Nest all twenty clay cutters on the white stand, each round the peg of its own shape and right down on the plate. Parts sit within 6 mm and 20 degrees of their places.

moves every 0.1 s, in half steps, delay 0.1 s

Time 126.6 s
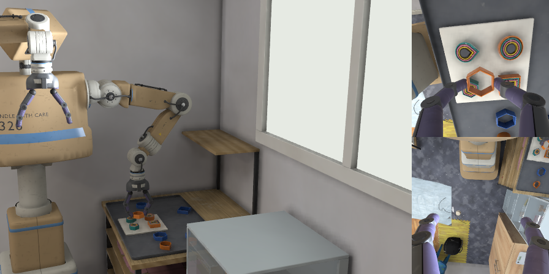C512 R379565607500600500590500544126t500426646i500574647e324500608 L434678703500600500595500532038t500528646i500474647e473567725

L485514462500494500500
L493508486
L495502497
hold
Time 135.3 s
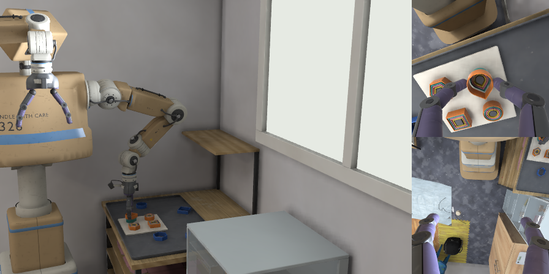C512 R379565607500600500590500544126t500426646i500574647e324500609 L425682714500600500493500600038t500527646i500473646e468576730

L496508499
L498508502
L498508502
L498506500
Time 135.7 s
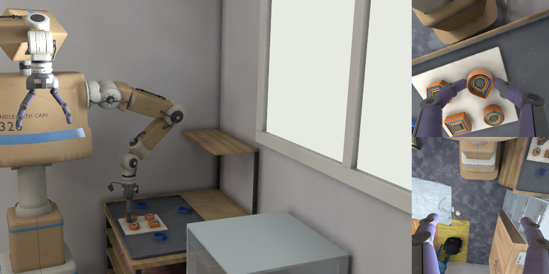C512 R379565607500600500590500544126t500426646i500574647e324500609 L425685714500600500493500600038t500527646i500473646e467578730

hold
L498500502
hold
hold
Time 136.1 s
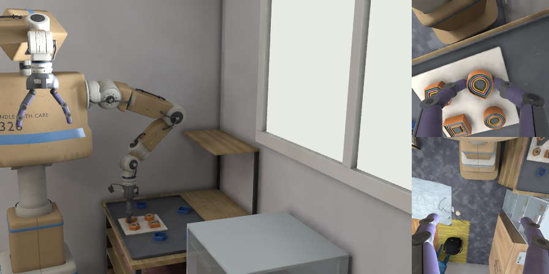C512 R379565607500600500590500544126t500426646i500574647e324500609 L425686714500600500493500600038t500527646i500473646e467579730

Lt500493498i500510498
Lt500498499i500503499
Lt500501500i500499500
Lt500503500i500497500
L498496502t500505500i500495500
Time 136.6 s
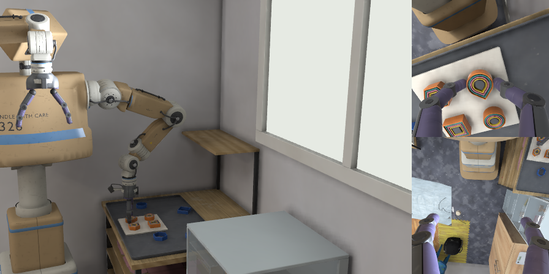C512 R379565607500600500590500544126t500426646i500574647e324500609 L425686714500600500493500600040t500528646i500471647e467579730

L498492502t500515500i500486500
L498478500t500512500i500488500
L498464502i500492500
L499460514500504500500
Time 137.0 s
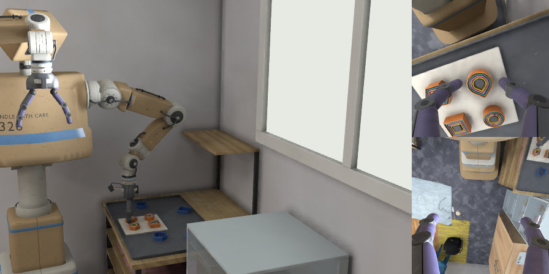C512 R379565607500600500590500544126t500426646i500574647e324500609 L425684714500600500493500600062t500540646i500461647e468577730

L500462531500508500500
L504470560498514500500
L507480585498518500500
L510486596500520498500
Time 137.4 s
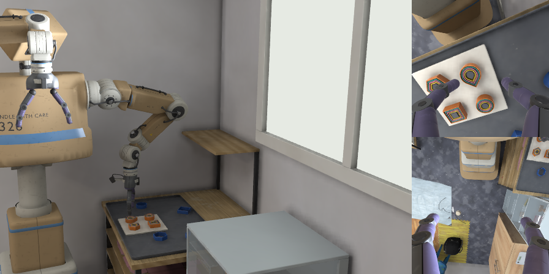C512 R379565607500600500590500544126t500426646i500574647e324500609 L425677721500600500499500600067t500542646i500459647e469571731

L510492598500522498500
L508500598500522500500
L507506595500520500500
L508512590500518498500
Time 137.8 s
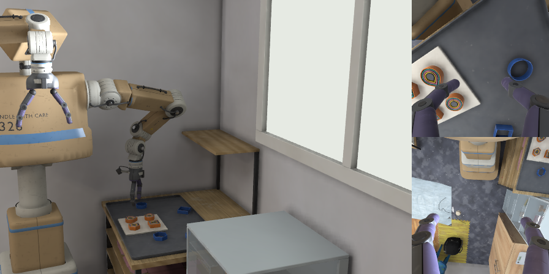C512 R379565607500600500590500544126t500426646i500574647e324500609 L428676742500600500515500599067t500542646i500459647e468569734

L505518581500518498500
L504524558500512500500
L503524535500508500500
L501514516502504498500
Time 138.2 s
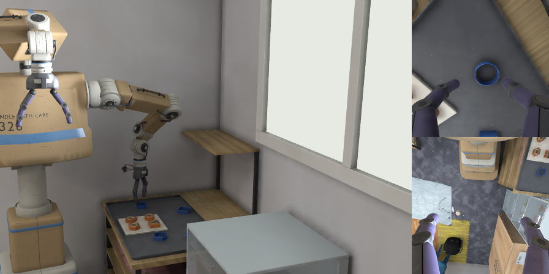C512 R379565607500600500590500544126t500426646i500574647e324500608 L430680759500600499527501596067t500542646i500459647e463573738

hold
hold
hold
L498498500
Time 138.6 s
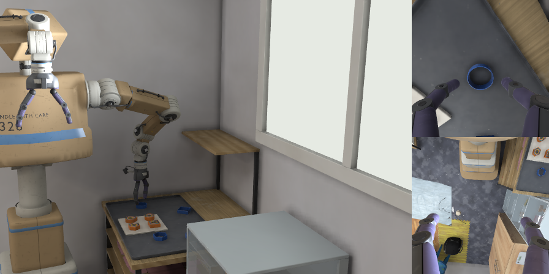C512 R379565607500600500590500544126t500426646i500574647e324500608 L430682761500600500529500596067t500542646i500459647e462575739

hold
L498498500
L498498498
hold
hold
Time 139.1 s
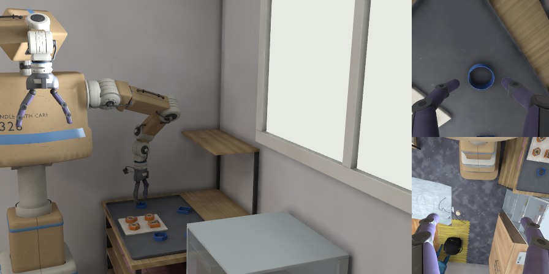C512 R379565607500600500590500544126t500426646i500574647e324500608 L430682761500600500529500596067t500542646i500459647e462575739

hold
L498512502t500495500i500505500
L499524504
L498524502500498500500t500495500i500505500e493522496
L498516502t500495500i500505500
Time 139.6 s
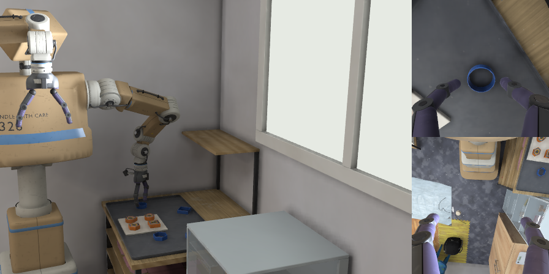C512 R379565607500600500590500544126t500426646i500574647e324500608 L430685761500600500529500596061t500539646i500462647e461576739

L498508500500500500500t500495500i500505500
Lt500495500i500505500
Lt500495500i500505500
Lt500495500i500505500
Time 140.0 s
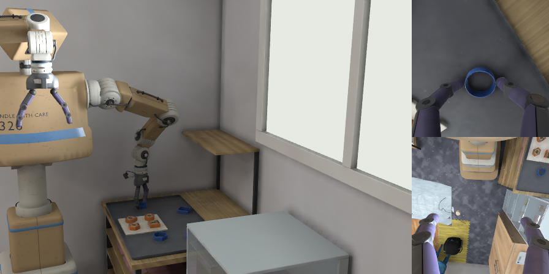C512 R379565607500600500590500544126t500426646i500574647e324500608 L430688761500600500528500596050t500533646i500467647e460579739

Lt500500501i500501500
L498494500t500497500i500506499
L498480500t500494498i500511497
L498462498t500491497i500514496
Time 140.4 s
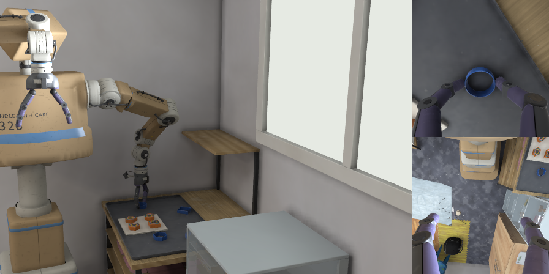C512 R379565607500600500590500544126t500426646i500574647e324500608 L430687761500600500528500596046t500531647i500469647e461578739

L503450486i500513497
L509448467t500490498i500513497
L519460437
L530476408
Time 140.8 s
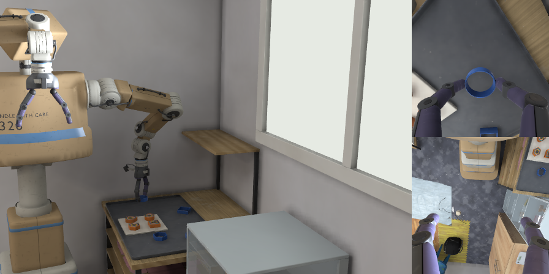C512 R379565607500600500590500544126t500426646i500574647e324500608 L432677756500600501528499596044t500531646i500470646e465571736

L534488397
L534496395
L533504403
L528512416
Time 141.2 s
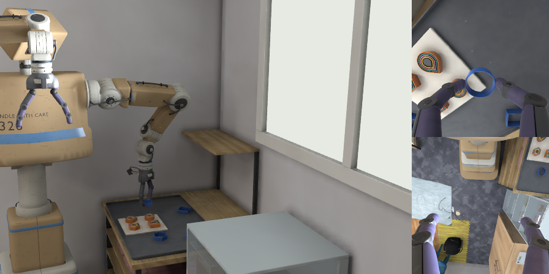C512 R379565607500600500590500544126t500426646i500574647e324500608 L440676733500600500528500596044t500530646i500470646e472561729

L519518439
L512520462
L504512482
L499504494
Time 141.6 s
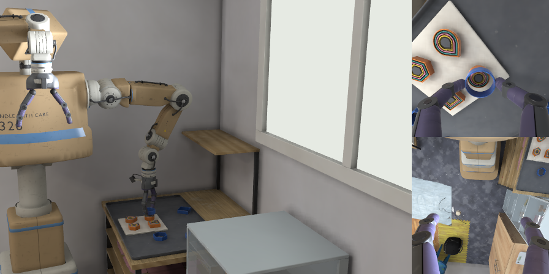C512 R379565607500600500590500544126t500426646i500574647e324500608 L444680722500600500528500596044t500530646i500470646e473561727

hold
hold
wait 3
L495496503
hold
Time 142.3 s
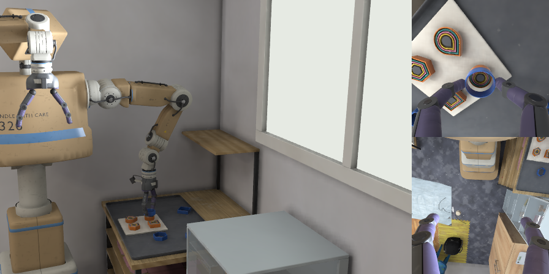C512 R379565607500600500590500544126t500426646i500574647e324500608 L444681721500600500528500596044t500530646i500470646e473561727

L498498502
hold
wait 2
L498502502
L498506502
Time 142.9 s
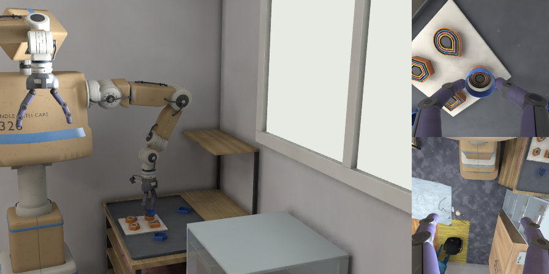C512 R379565607500600500590500544126t500426646i500574647e324500608 L444681722500600500528500596044t500530646i500470646e473561727

L498508500
L498508500
L498508502
L496508501
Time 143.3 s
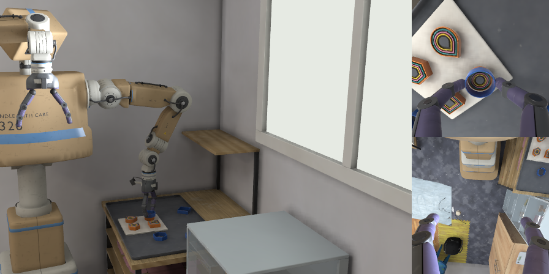C512 R379565607500600500590500544126t500426646i500574647e324500608 L444683722500600500528500596044t500530646i500470646e473563727

L496508499
L498508500
L500508500
L498504500
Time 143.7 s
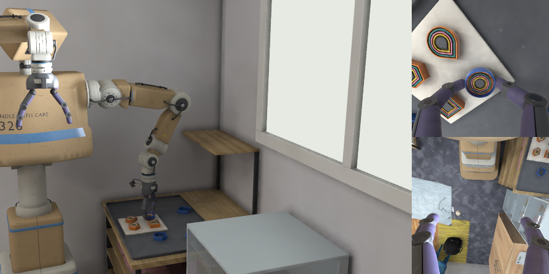C512 R379565607500600500590500544126t500426646i500574647e324500608 L444685722500600500528500596044t500530646i500470646e472565727

hold
L498498502
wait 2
Lt500495499i500507499
L498498502500498500500t500501500i500501500
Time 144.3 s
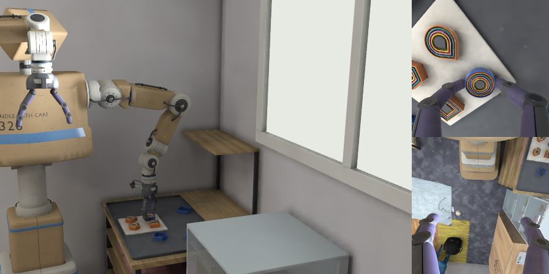C512 R379565607500600500590500544126t500426646i500574647e324500608 L444686721500600500528500596044t500530646i500470646e472566727

Lt500502500i500498500
Lt500504500i500496500
L498496502t500510500i500490500
L498492502t500510500i500490500
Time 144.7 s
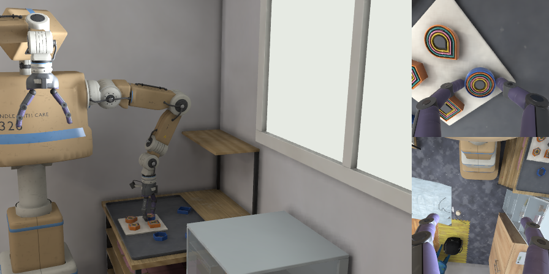C512 R379565607500600500590500544126t500426646i500574647e324500608 L444686722500600500527500596050t500533646i500467646e472566727

L498478500t500507500i500493500
L500466500500502500500
L509460508
L519462518
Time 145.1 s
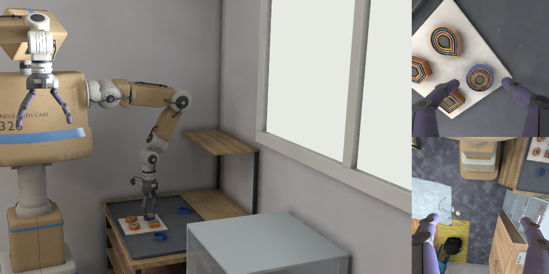C512 R379565607500600500590500544126t500426646i500574647e324500608 L444681722500600500528500596067t500542646i500459646e473563727

L540470535
L562478548500498500500
L570486554
L570492554
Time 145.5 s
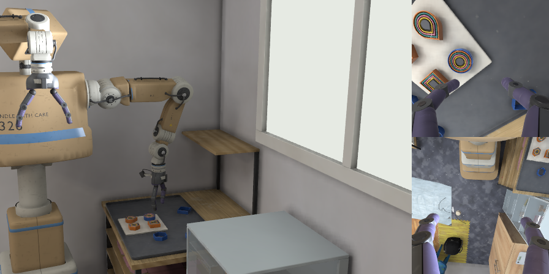C512 R379565607500600500590500544126t500426646i500574647e324500608 L455676730500600500527500596067t500542646i500459646e474553725

L572498556
L570504554500498500500
L565512550
L556518544
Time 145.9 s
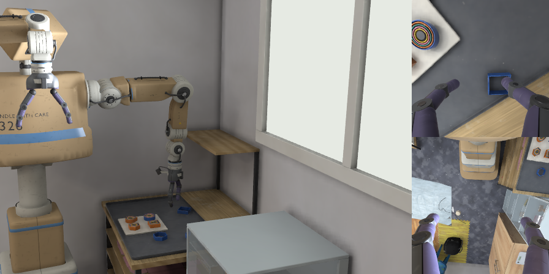C512 R379565607500600500590500544126t500426646i500574647e324500608 L471677741499600500527500596067t500542646i500459646e474552725

L542522533
L524524521
L508516510
hold
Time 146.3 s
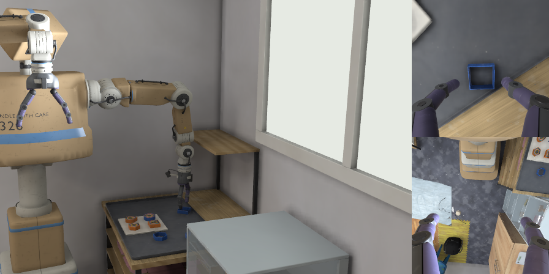C512 R379565607500600500590500544126t500426646i500574647e324500608 L479682748499600500527500596067t500542646i500459646e473559727

hold
L498496500
hold
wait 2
L498496500
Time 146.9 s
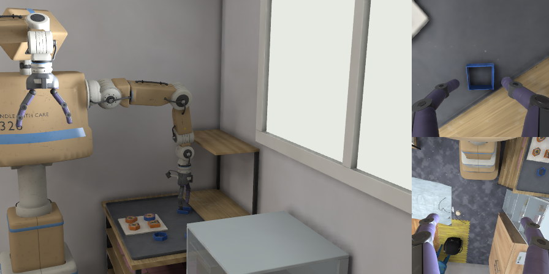C512 R379565607500600500590500544126t500426646i500574647e324500608 L479683748499600500527500596067t500542646i500459646e473560727

hold
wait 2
L498510502t500495500i500505500
L496522501498500498500
L496524499t500495500i500505500
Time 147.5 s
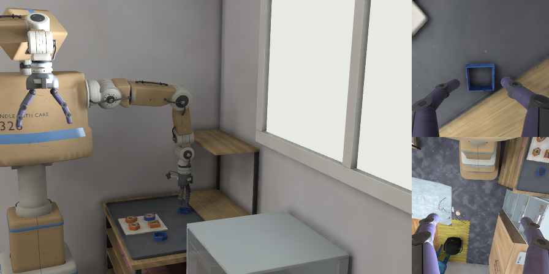C512 R379565607500600500590500544126t500426646i500574647e324500608 L479684748499600500527500596063t500540646i500460646e473561727

L498518502t500495500i500505500
Lt500495500i500505500
Lt500495500i500505500
Lt500495500i500505500
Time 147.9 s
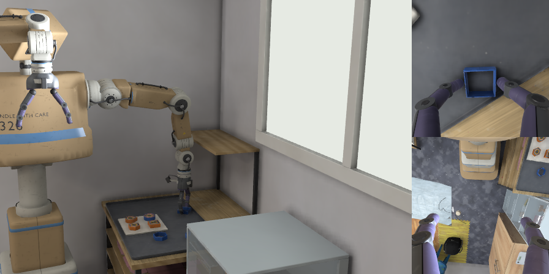C512 R379565607500600500590500544126t500426646i500574647e324500608 L479688748500600500527500596053t500535646i500465647e472565728

Lt500495500i500505500
L498498500t500498500i500501500
L498494500t500497499i500505499
L498478500t500494499i500510498
L496462499t500491498i500514497
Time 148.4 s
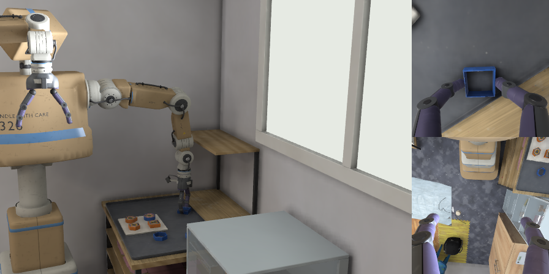C512 R379565607500600500590500544126t500426646i500574647e324500608 L479688748500600500527500596046t500531646i500468647e472565728

L488452489500508500500
L477450473500518500500t500491498i500514497
L461460445500534500500
L447474421500548502500
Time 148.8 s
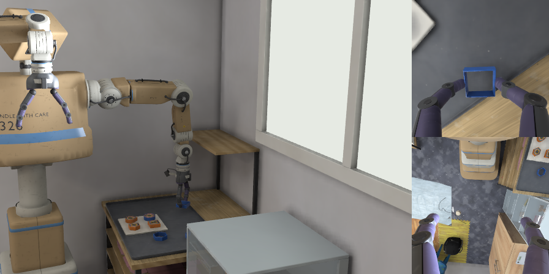C512 R379565607500600500590500544126t500426646i500574647e324500608 L477679745501600500533500595044t500530646i500470646e474555726

L441486412500554502500t500490498
L437492409500556500500
L439498412500554500500
L439502410500556502500
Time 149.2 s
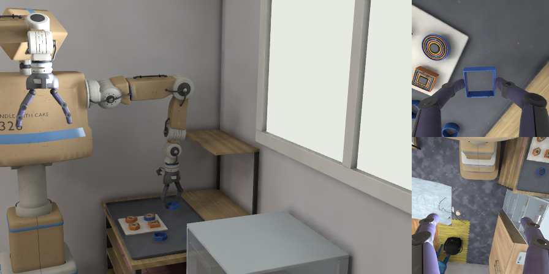C512 R379565607500600500590500544126t500426646i500574647e324500608 L465676727501600500566499575044t500530646i500470646e475550723

L442508414500552502500
L449512424498546500500
L460518447500534500500
L474520468500520500500
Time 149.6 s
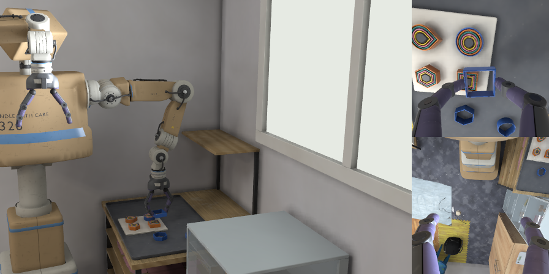C512 R379565607500600500590500544126t500426646i500574647e324500608 L454677708500600499589500545044t500530646i500470646e475556724

L489510485500508500500
hold
hold
hold
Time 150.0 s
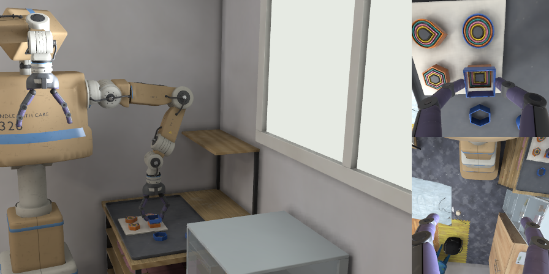C512 R379565607500600500590500544126t500426646i500574647e324500608 L451680704500600500593500536044t500530646i500470646e474562724

L498498502
hold
L498502502
L498504502500502500500
L498506502
L498508502
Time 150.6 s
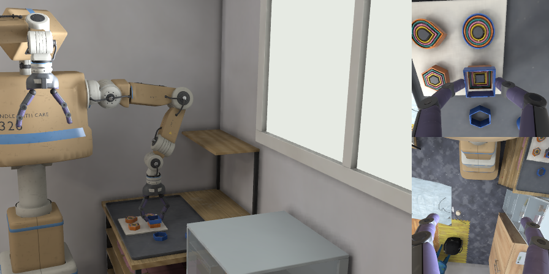C512 R379565607500600500590500544126t500426646i500574647e324500608 L451681704500600500593500536044t500530646i500470646e474563724

L498508500
L498508500
L498508502
L498508502
